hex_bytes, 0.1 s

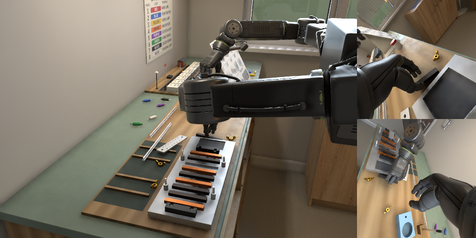R 121 342 1092, 0 100 0, -79 0 -61, 16, tips 12 25 104, 20 53 105, 5 54 105, -8 33 56, -18 33 49. L 107 478 963, 0 100 0, -52 0 -86, 20, tips 13 -23 105, 20 -56 105, 5 -56 105, -8 -34 56, -18 -33 50. Base. Camera 514, 0 41 91, 100 0 0

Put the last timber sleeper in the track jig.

800800800800800800CF680080080080080080080080080080080080080080080080380081C800800800C19800800800800800800800800800800800800800800800800800800
